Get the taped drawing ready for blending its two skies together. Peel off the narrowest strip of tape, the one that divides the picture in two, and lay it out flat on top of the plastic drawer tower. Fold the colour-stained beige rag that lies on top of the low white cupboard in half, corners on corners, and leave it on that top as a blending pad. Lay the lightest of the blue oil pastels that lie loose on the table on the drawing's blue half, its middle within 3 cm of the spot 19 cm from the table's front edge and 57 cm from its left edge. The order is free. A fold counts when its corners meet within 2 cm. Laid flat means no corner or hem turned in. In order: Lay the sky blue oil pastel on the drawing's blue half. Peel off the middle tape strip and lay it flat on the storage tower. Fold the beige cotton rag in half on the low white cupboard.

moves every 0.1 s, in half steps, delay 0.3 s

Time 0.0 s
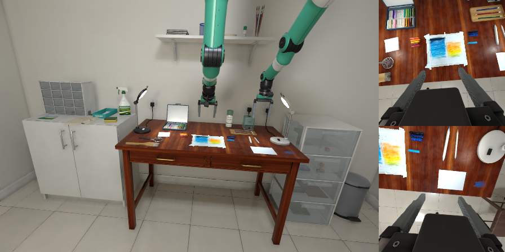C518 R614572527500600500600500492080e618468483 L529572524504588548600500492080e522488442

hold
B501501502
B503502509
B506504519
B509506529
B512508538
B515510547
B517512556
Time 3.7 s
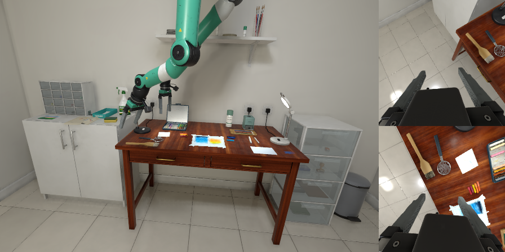C518 R462572545500600500553500585080e503469528 L426572468459588525553500585080e496488424

R584522599502526510500
R597524589501524506500
R608524580501526506500
R612522574502526506500
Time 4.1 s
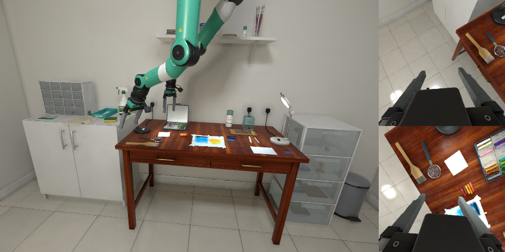C518 R472575562492600502564504577080e514474534 L426572468459588525553500585080e496488424

R616520568505528507500
R620518562505526507500
R624516556505528507500
R627514548507528506500
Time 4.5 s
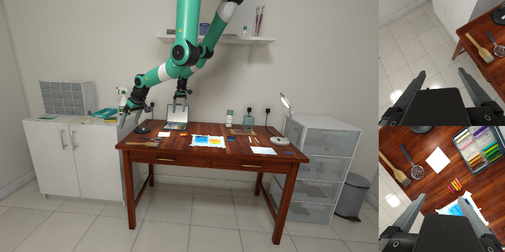C518 R489579575488599503574506567080e526478537 L426572468459588525553500585080e496488424

R630510540509530505500
R633510530509530505500
R634506518511530504500
R637506511511530504500
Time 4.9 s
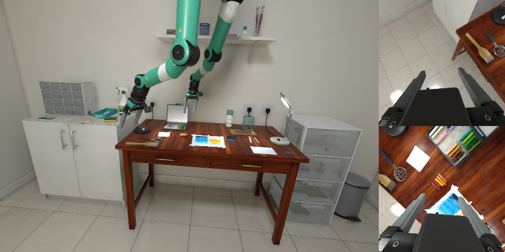C518 R507581583485599507582508556080e538482535 L426572468459588525553500585080e496488424

R637502500512532502500
R638500493513532501500
R636496483514534498500
R634496473514534498500
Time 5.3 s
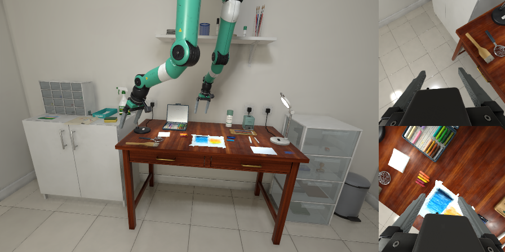C518 R529582586484598515590509543080e547485528 L426572468459588525553500585080e496488424

R632492463514536496500
R630490453515536496500
R624484440515538494500
R620482431516538491500
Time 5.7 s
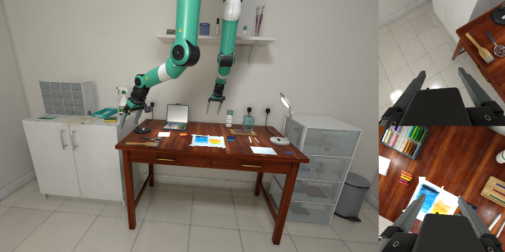C518 R551582583487596525596507526080e551487518 L426572468459588525553500585080e496488424

R612476421515540489500
R602476419514538487500
R571480437509528490500
hold
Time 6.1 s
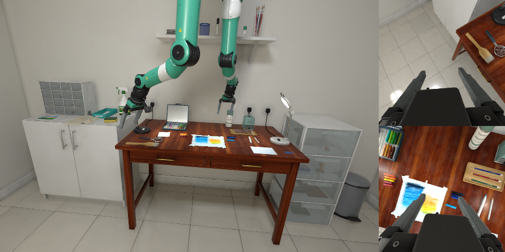C518 R571579574495594535600503506080e548488507 L426572468459588525553500585080e496488424

hold
hold
hold
hold
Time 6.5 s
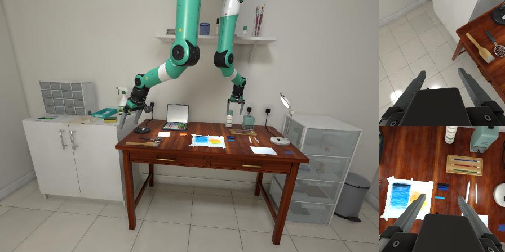C518 R582576565505592540600499491080e544487502 L426572468459588525553500585080e496488424

R500508500e499506498 L500506500e500506500
R500520500e499518498 L500518500e500518500
R500536500e499536498 L500536500e500536500
R500550500e500548500 L500550500e498548501
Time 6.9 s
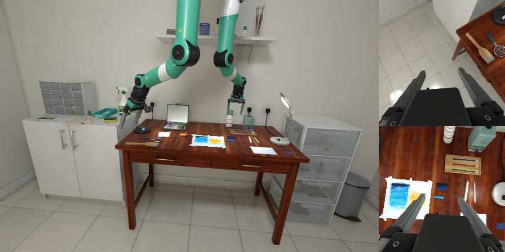C518 R582576565505592539600498491080e544487502 L426572468459588525553500585080e496488424

R502562499e503554503 L500564500e494554502
R500566500e504556505 L500566500e494554502
R500562500e503556503 L500564500e496554502
R500558500e500556500 L500558500e498556501
